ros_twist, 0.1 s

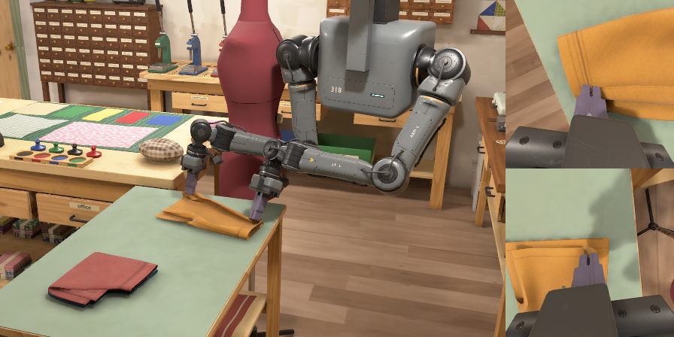R 298 -491 38, 20 -10 -98, -95 -25 -17, 2. L 338 -200 35, 50 -4 -86, -29 -95 -13, 2. Base. Camera 1712 698 795, -78 -52 -35, -56 83 1

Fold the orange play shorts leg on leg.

right_twist: {linear: {x: -0.001, y: -0.001, z: -0.005}, angular: {x: 0.00, y: 0.00, z: 0.00}}
right_gripper: {position: 0.000}
left_twist: {linear: {x: 0.004, y: 0.002, z: -0.003}, angular: {x: -0.01, y: -0.02, z: -0.01}}
left_gripper: {position: 0.001}
cmd_vel: {linear: {x: 0.000, y: 0.000}, angular: {z: 0.00}}
